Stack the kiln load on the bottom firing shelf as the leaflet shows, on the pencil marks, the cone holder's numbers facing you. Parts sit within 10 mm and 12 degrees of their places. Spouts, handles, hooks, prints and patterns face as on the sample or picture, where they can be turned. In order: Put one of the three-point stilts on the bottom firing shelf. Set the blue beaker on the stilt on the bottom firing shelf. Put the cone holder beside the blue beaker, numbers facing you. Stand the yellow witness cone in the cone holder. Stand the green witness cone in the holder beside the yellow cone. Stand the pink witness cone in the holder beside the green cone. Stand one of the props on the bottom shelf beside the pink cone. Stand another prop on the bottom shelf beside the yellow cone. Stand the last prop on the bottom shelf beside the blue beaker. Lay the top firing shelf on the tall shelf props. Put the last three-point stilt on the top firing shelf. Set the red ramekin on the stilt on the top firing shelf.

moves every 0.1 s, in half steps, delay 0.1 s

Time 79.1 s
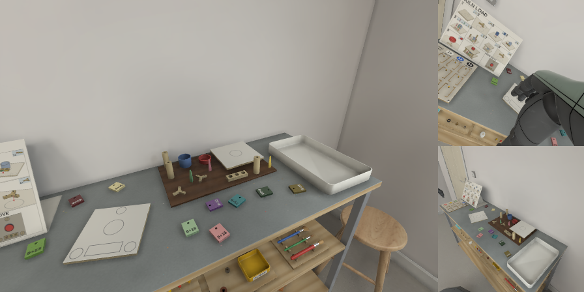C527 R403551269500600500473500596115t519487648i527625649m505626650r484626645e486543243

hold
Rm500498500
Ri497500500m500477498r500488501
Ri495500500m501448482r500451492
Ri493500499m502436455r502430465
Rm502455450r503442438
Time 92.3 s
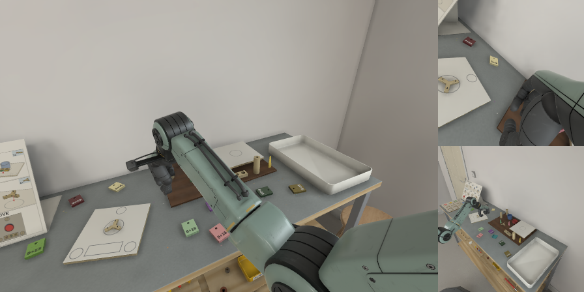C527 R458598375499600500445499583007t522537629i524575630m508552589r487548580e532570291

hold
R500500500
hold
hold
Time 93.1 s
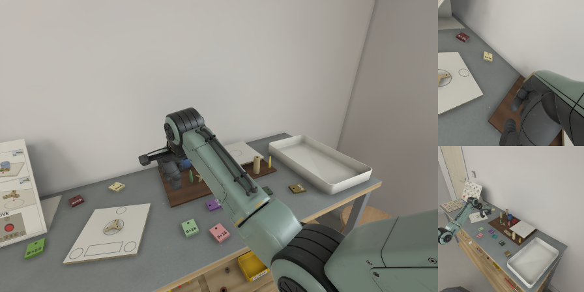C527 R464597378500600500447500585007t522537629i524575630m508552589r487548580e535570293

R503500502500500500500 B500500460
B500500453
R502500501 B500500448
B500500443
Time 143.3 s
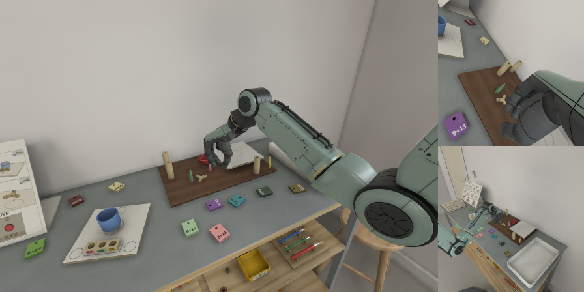C527 R504592399504600505424499565010t521542647i530572649m508572648r487548578e575562313

R586496558497522501500t499494502i501504501m500504502r500500501
R586496558500522500500
R586494558500524500500r500500501
R587494557499524502500
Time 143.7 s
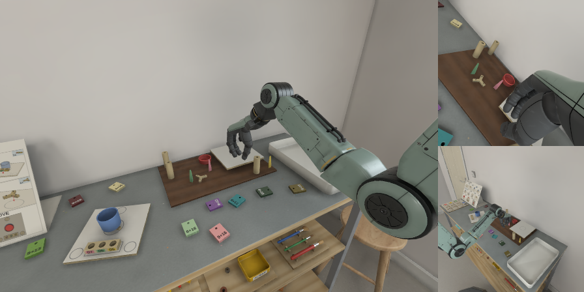C527 R523591412503600503437500578018t519538649i531576650m508575650r487548579e578562316

R587496557499524502500
R587498557499524502500
R584500557499524502500
R579510554499522502500
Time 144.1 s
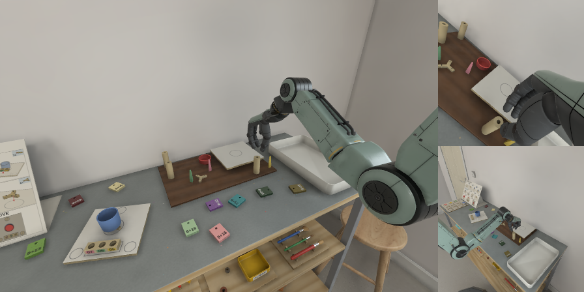C527 R543590424501600501452500588019t519537649i531576650m508576650r487548580e581561320

R570524546500520500500
R544538528500514500500
R517544511500508500500
R502530501501504498500
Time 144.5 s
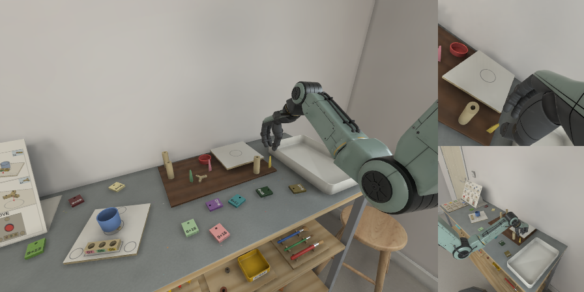C527 R555597433499600499464500593019t519537649i531576650m508576650r487548580e584560324

R498510499
hold
hold
R500522500
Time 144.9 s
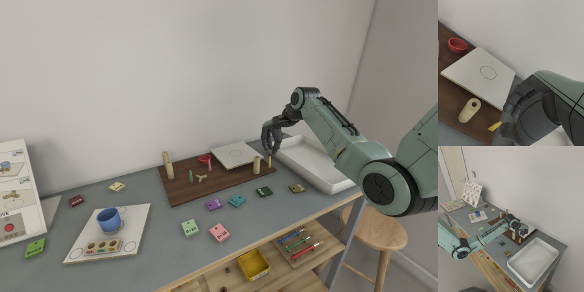C527 R555599433500600500465500594019t519537649i531576650m508576650r487548580e584560323

R500546500
R500556500
R500554500
R500542500502498501500
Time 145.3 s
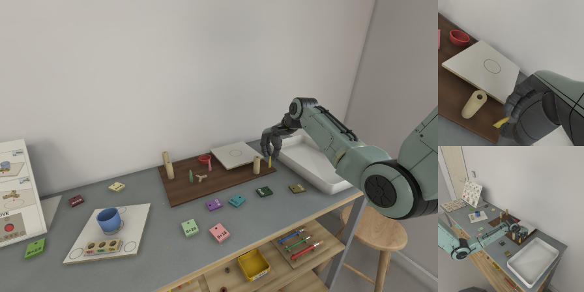C527 R555609433500600500465500594019t519537649i531576650m508576650r487548580e584561322

R500528500
R500514500
hold
hold
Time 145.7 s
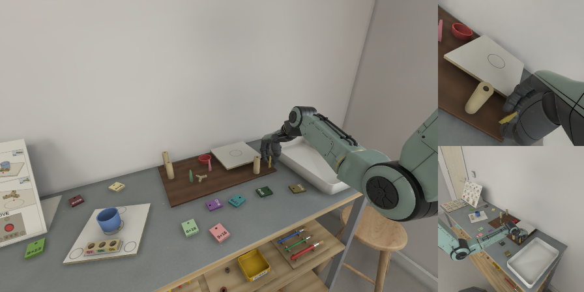C527 R555614433500600500464500593019t519537649i531576650m508576650r487548580e584561322

Rt500503500i500498500m500498500
Rt500506500i500495500m500495500
Rm500494500
Rt500505500i500495500m500494500
Rt500505500i500495500m500494500
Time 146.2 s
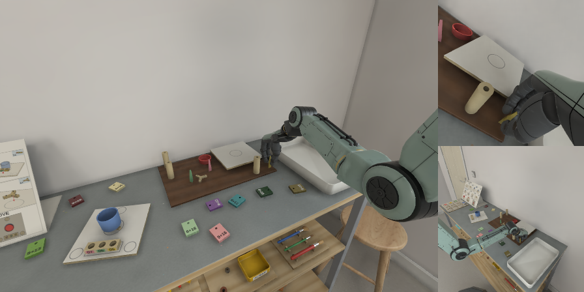C527 R555614433500600500464500593009t520542649i531571650m508570650r487548580e584561321

Ri500495500m500494500
Rt500505500i500495500m500494500
Rt500505500i500495500
Rt500503499i499498499m500498499
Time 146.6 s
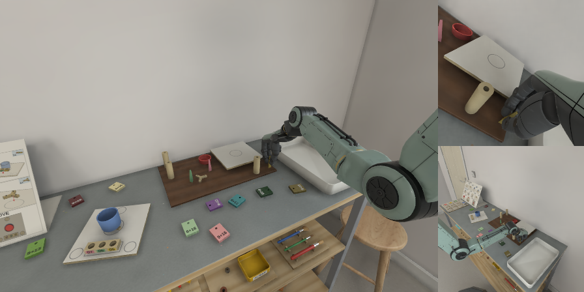C527 R555614433500600500464500593000t520548649i531565650m508563650r487548580e584561321

Rt500504498i499498499m500498498r500500497
Rt500505498i499497499m500496498r500500496
Rm500497499
Rr500501497
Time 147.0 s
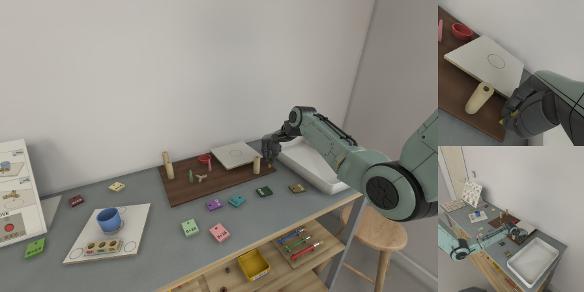C527 R555614433500600500464500593000t520549648i531564650m508562649r487549576e584561321

R500496500
R500472500
R500444500
R497420498500496500500
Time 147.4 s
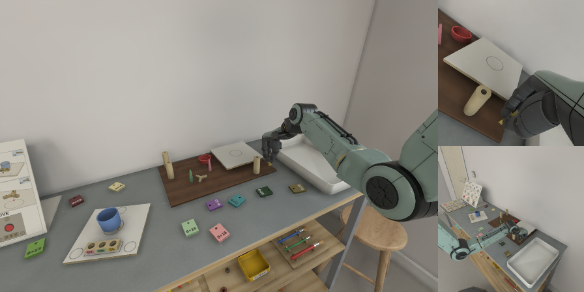C527 R555610433500600501464499593000t519549648i531564650m508561650r487550574e584561321

R493406493502492501500
R474408481503488499500
R454422465503486499500
R433452452503486502500
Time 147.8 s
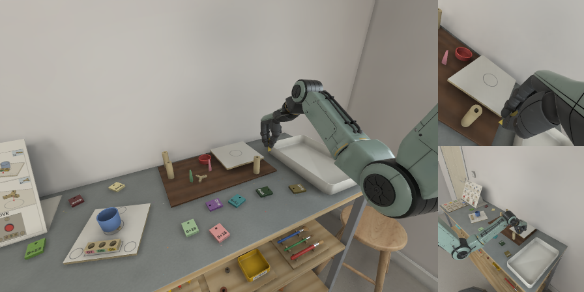C527 R551590430500600503458497591000t519549648i531564650m508561650r487550574e584561323

R418482442503486502500
R413500439503486502500
R413508439502486504500
R413510439502486504500
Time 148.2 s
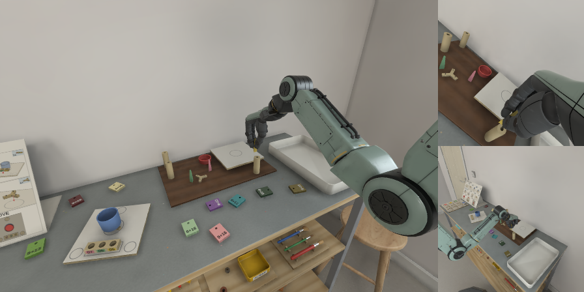C527 R533586418498600506449494586000t519549648i531564650m508561650r487550574e581562316

R415512440503486502500
R415510440502486504500
R415510440502486504500
R415510440504486505500
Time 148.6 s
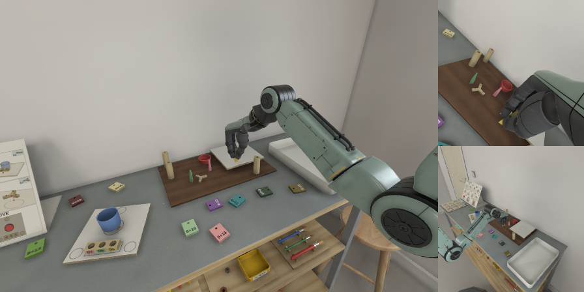C527 R514589404496600508440491580000t519549648i531564650m508561650r487550574e580563309

R416510438504486505500
R418510439502486504500
R417510441502486504500
R414510442504486505500
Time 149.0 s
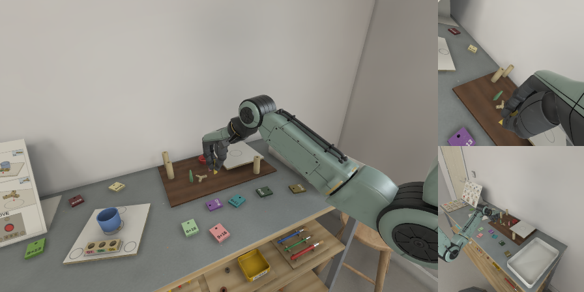C527 R495591391493599511433487573000t519549648i531564650m508561650r487550574e579564305

R415510440502486504500
R415508440502486504500
R415510440504486505500
R415510440504486505500
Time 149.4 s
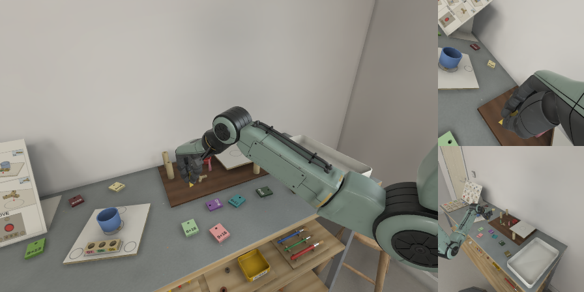C527 R476593377489599512426484565000t519549648i531564650m508561650r487550574e575563305

R417508441501486506500
R417510441501486506500
R417510441502486504500
R417510441502486504500
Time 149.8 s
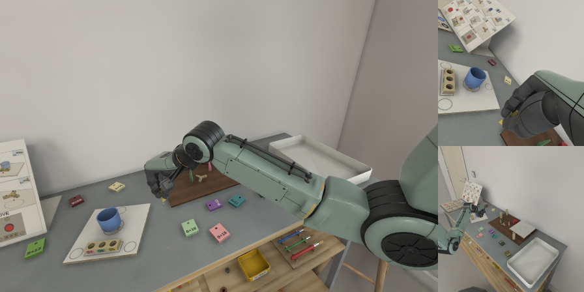C527 R457596364485598513420480556000t519549648i531564650m508561650r487550574e569562305

R415508440501486506500
R417510441501486506500
R419514445501486506500
R427520450502488504500
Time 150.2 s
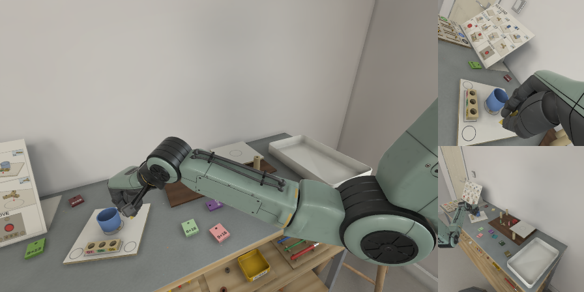C527 R438598350481597513415477547000t519549648i531564650m508561650r487550574e559560305

R441528459502490504500
R466534475502492504500
R488536492
R500522500
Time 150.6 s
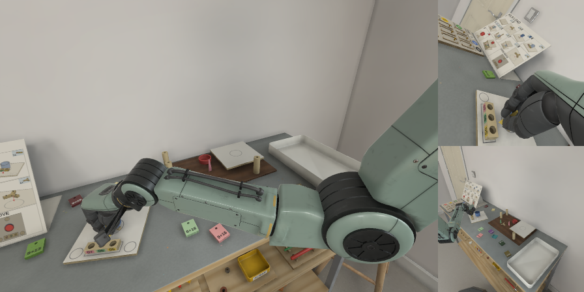C527 R427605343479597514412475540000t519549648i531564650m508561650r487550574e551557304

R502506501499500502500
hold
hold
R499506502500496500500
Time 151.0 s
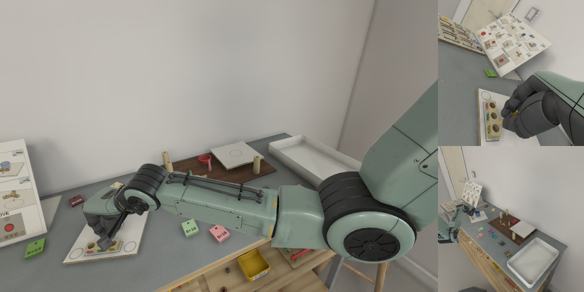C527 R427606343478597513412474541000t519549648i531564650m508561650r487550574e551557304

R499510502500492500500
R501512503500490500500
R501512503500490500500
R500512500
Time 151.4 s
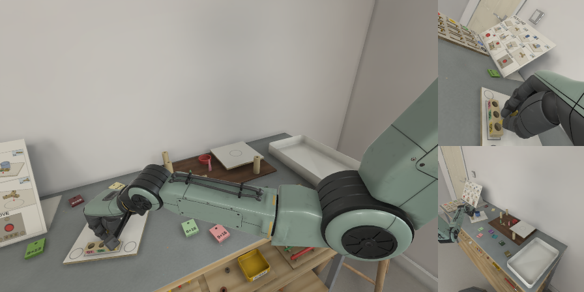C527 R427609343477597512410474535000t519549648i531564650m508561650r487550574e551557305

R500510500
R500506500
R501504498
R504504498
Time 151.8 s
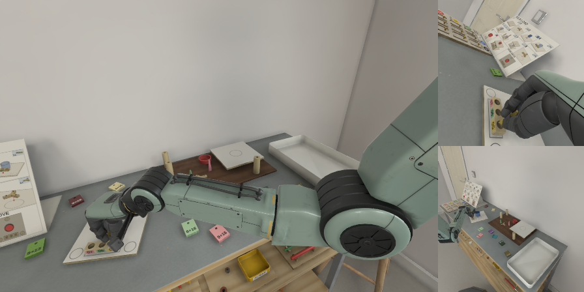C527 R427611343477597512409474534000t519549648i531564650m508561650r487550574e551557306

R507504497
R504504498498500496500
R500504500495498492500
R492502505494498487500
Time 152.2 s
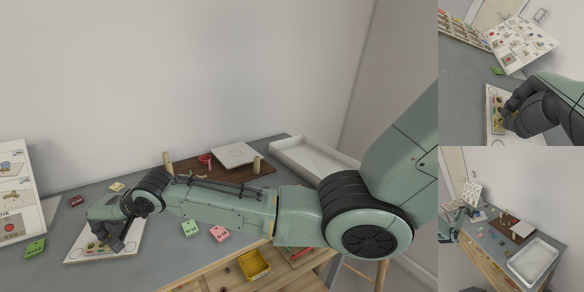C527 R428612342479597511409477534000t519549648i531564650m508561650r487550574e552557305

R491504506490500482500
R491506506490500482500
R492506505492500483500
hold
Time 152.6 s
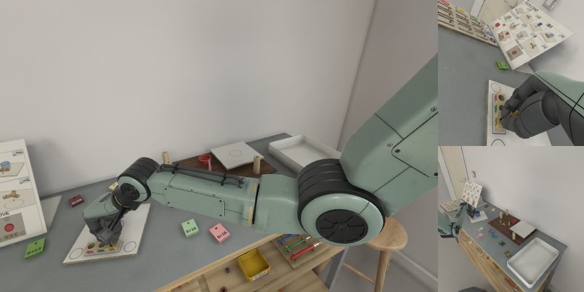C527 R426613343491600504407490534000t519549648i531564650m508561650r487550574e544554308

R500498500499500497500
hold
hold
Rt500503500i500498500m500499500r500500499
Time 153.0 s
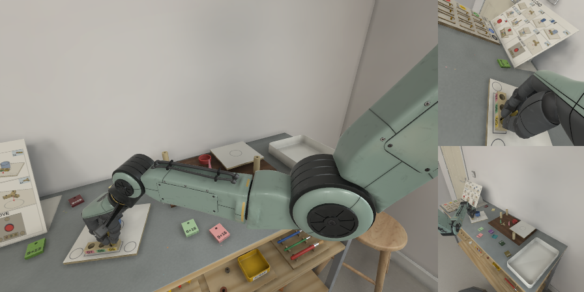C527 R426613343494600503406493535000t519549648i531564650m508561650r487550574e541552309

Rt500501500i500499500
Rt500500499i500501500m500500499r500500501
Rt500499499m500501499r500500501
Ri500501500
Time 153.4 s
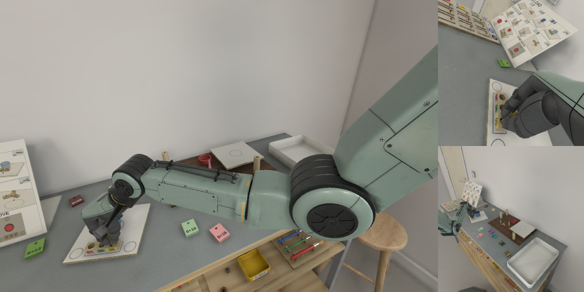C527 R426613343494600503406493535000t520548649i531564650m508562649r487550574e541552309

Rt500499500i500501499m500502500
Rt500497500i500503499m500504500
Rt500496501i500505500m500505501
Rt500497500
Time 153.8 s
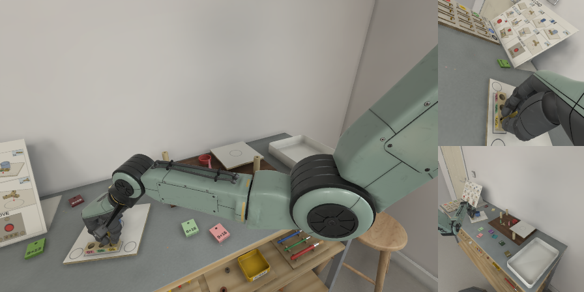C527 R426613343494600503406493535001t520546648i531567649m508565649r487550574e541552309

Ri500502500m500503500r500499503
R500496500t500499500m500502500r500499504
R500482500i500499500r500499504
R500464500
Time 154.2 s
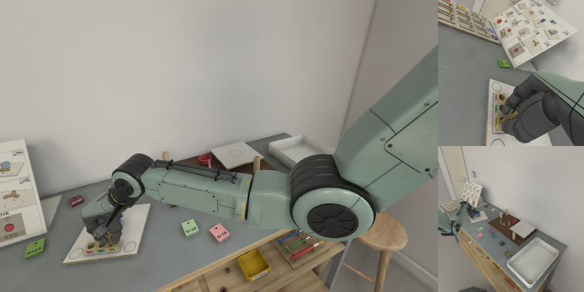C527 R426612343494600503406493535006t519543648i531570650m509569650r487548578e541552309

R500448500
R500438500r500500501
R500442500
R500452500
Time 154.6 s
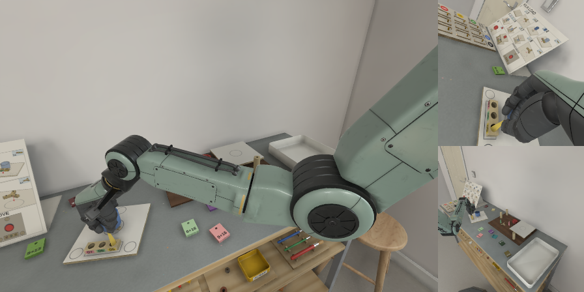C527 R426600343494600504406493535007t519543649i531569650m509569650r487548579e541552309

R500472500
hold
hold
hold
R507520512t500497500i500504500m500504500
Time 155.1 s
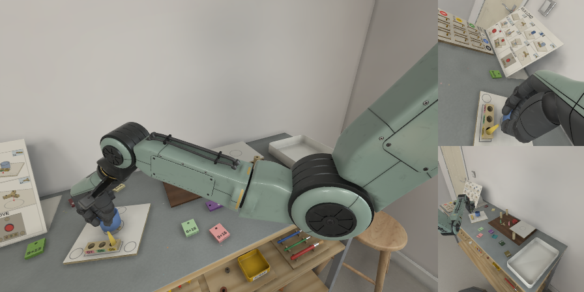C527 R426596343494600503406493535007t519543649i531569650m509569650r487548580e541552309

R517538525500498500500t500493500i500507500m500507500
R535528552498494499500t500494500
R550506578498494499500
R559492589498494499500
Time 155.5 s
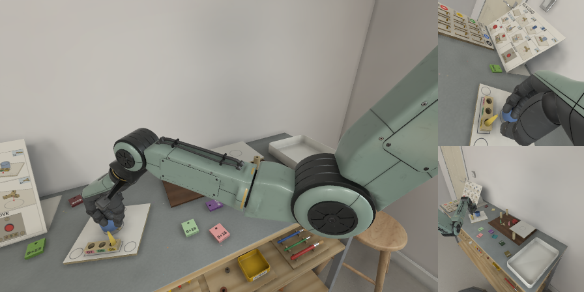C527 R430601349495600503406494533018t519538649i531575650m509575650r487548580e543553312

R559484589499492497500
R557482588499492497500
R555482588499494497500
R556484587499494497500
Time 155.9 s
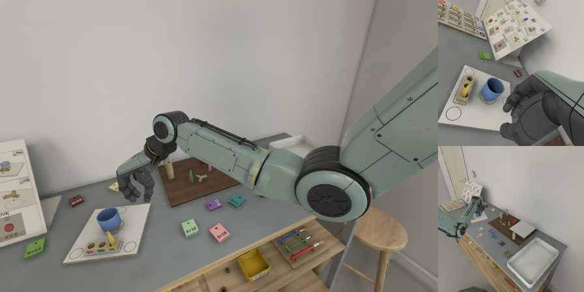C527 R443598369496600502404495527020t519537649i531576650m509576650r487548580e548553319

R556482587499494497500
R557482588499494497500
R557484588499492497500
R556484589499492497500
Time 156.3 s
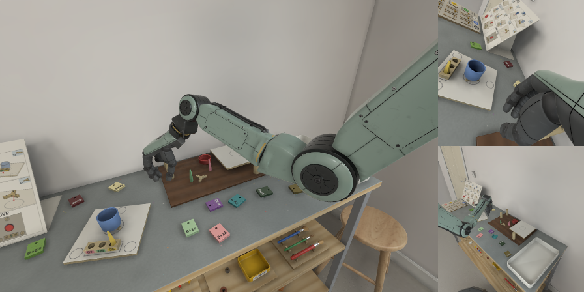C527 R456594388497600501403497523020t519537649i531576650m509576650r487548580e551551329

R556488587498494496500
R554498583499494497500
R547514574499494497500
R530532546
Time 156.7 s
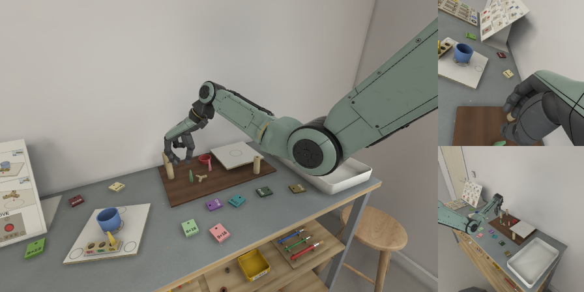C527 R468592407499600500401499517020t519537649i531576650m509576650r487548580e552546340

R512542518501498498500
R502530501
hold
hold
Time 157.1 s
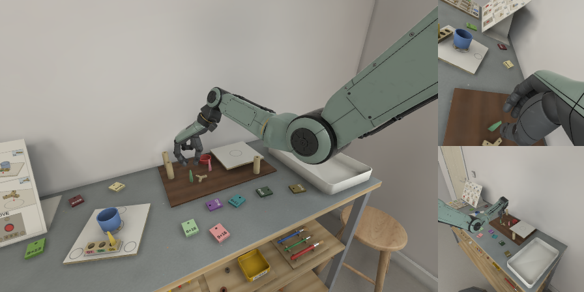C527 R472599414500600499401500515020t519537649i531576650m509576650r487548580e553544345

R500500500
R500504500
R500522500500492500500
R498544499500486500500
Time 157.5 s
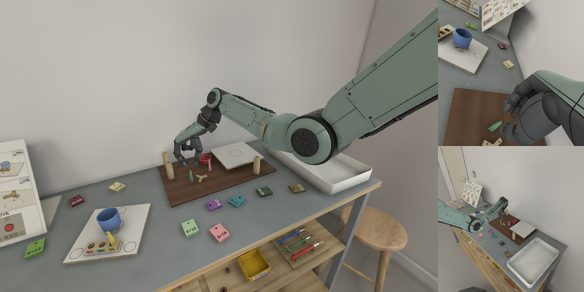C527 R472600414500600500401500515020t519537649i531576650m509576650r487548580e553544344

R499554502500490500500
R502554501500494500500
R502542501
R500528500
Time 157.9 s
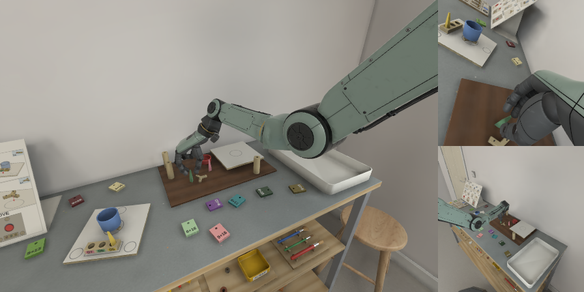C527 R472611414500600500400500507020t519537649i531576650m509576650r487548580e552542347

R501514498
hold
R500500500
hold
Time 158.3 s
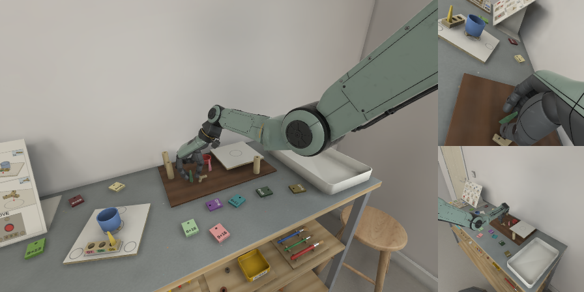C527 R472614414500600500400500507020t519537649i531576650m509576650r487548580e551541348

Rt500502500i500498500m500498500
Rt500506500i500495500m500495500
Ri500495500
Rt500505500i500495500m500495500
Rt500504500i500495500m500495500
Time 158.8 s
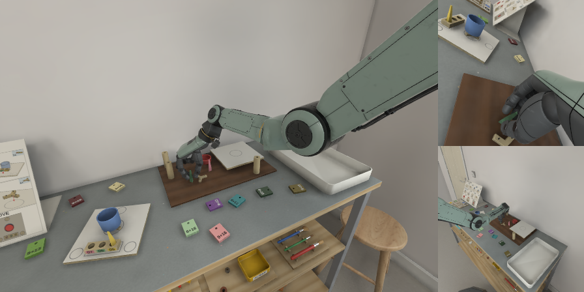C527 R472614414500600500400500507010t519542649i531571650m509571650r487548580e551541348

Rt500504500i500495500m500495500
Rt500504500i500494500m500495500
Rt500504500i500494500m500495500
Ri500497500m500498500
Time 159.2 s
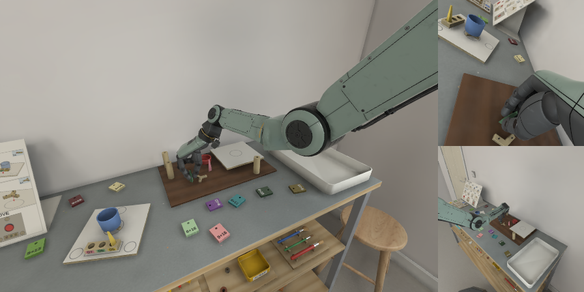C527 R472614414500600500400500507000t520547649i531565650m509565650r487548580e551541348

Rt500504499i499498499m499498499r500500499
Rr500500497
Rt500504499i499497499m500497499r500500496
Rr500500496
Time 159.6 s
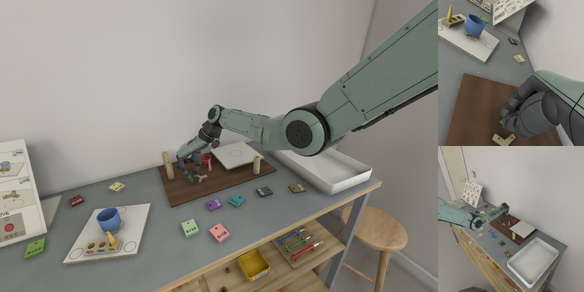C527 R472614414500600500400500507000t519549649i531563650m508563650r487548578e551541348

R500496500r500501497
R496472495502502501500r500501498
R491450485501504503500
R472448458501506506500
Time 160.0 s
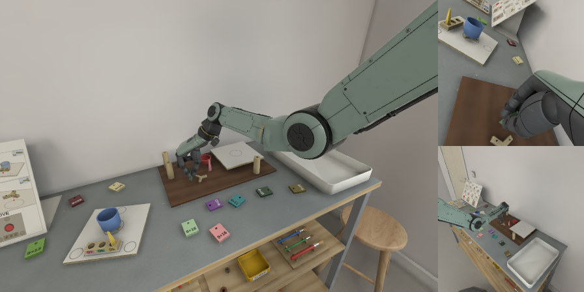C527 R472610413499600500400499508000t519548649i531562650m508563650r487549574e552542347

R451456432503510507500
R440470416503512507500
R435480412505510508500
R437488414505510508500
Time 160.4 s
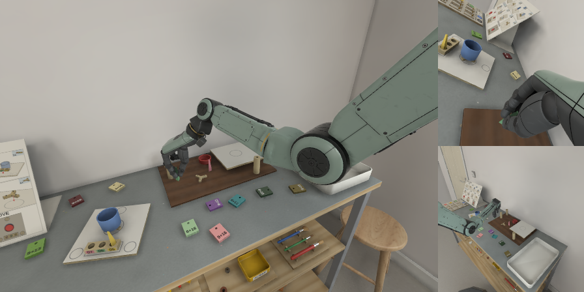C527 R461602398494600503401494515000t519548649i531562650m508563650r487549574e553549335

R437488414503512509500
R440486413503512509500
R438486412503510507500
R438486412503510507500
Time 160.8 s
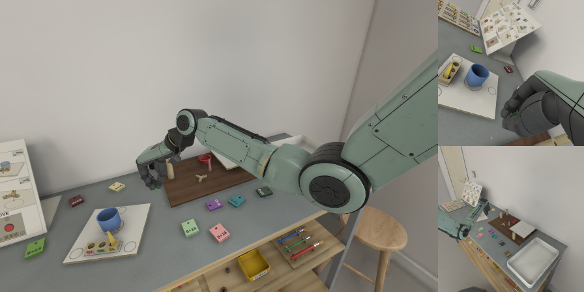C527 R447599379489599507404488524000t519548649i531562650m508563650r487549574e552554323

R437486414505510508500
R439488415506510509500
R440488413505510508500
R438494412505512508500
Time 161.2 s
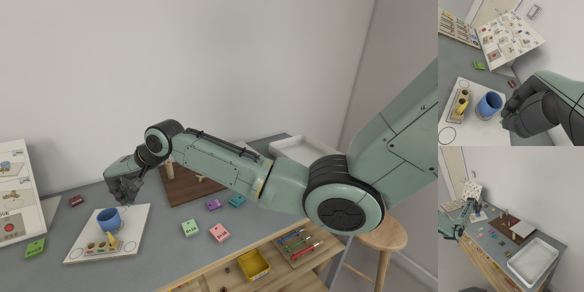C527 R433596360484598512407482531000t519548649i531562650m508563650r487549574e549555314

R440502416505512508500
R453526433505510508500
R467548455503508507500
R484552477502504504500
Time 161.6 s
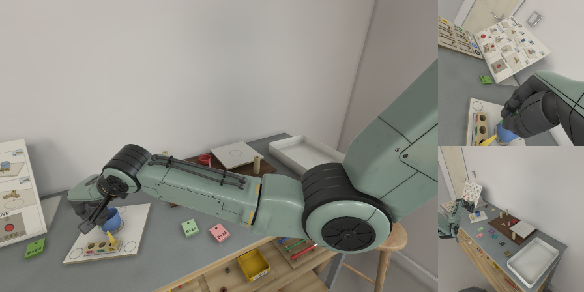C527 R421599343481597517411476538000t519548649i531562650m508563650r487549574e544554306

R497542493
R502524501
hold
R502500501
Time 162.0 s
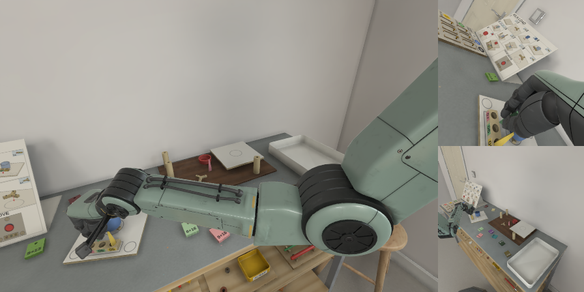C527 R419606342480596518411474539000t519548649i531562650m508563650r487549574e543554305

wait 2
R500500500
R500504500
R500508500
R500512500
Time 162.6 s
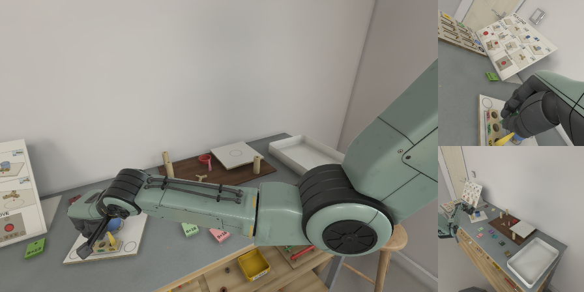C527 R420607342480596517411474539000t519548649i531562650m508563650r487549574e543554305

R500514500501498498500
R500514500t501504498i500499499r500500499
R500510500
R500508500
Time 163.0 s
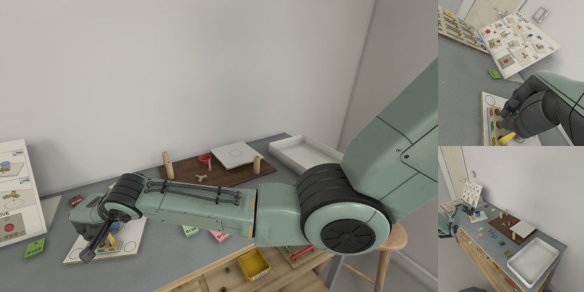C527 R420610342480596518411475538000t519549648i531563650m508563650r487549573e543553305

R501506498
R504504498
R507504497
hold
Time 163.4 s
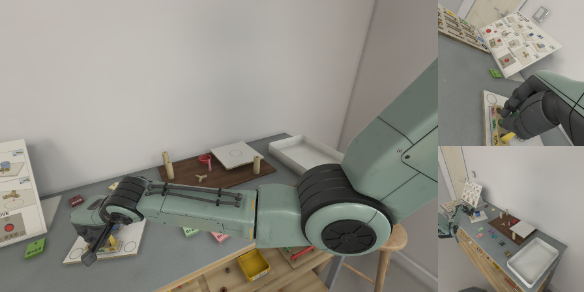C527 R420611342480596518411475538000t520549648i531563650m508563650r487549573e543554305

R500502500498500496500
R496504502495498490500
R492504505492498483500
R490504505490500482500
